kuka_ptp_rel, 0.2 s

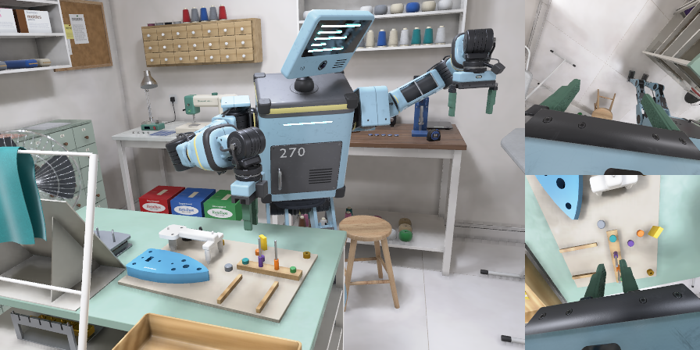R joints 106 32 -71 76 81 -105 157, 586 -228 1030, -1 -1 -100, -91 42 0, 25. L joints 40 113 9 107 120 -109 20, 315 485 1226, 0 0 -100, 0 -100 0, 110. Torso joints 449. Base. Camera 1521 -241 1460, -95 5 -31, 7 100 -5

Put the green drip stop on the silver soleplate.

R: PTP_REL {A1 0.19, A2 -9.00, A3 -0.85, A4 -9.37, A5 -2.46, A6 1.73, A7 -0.50}
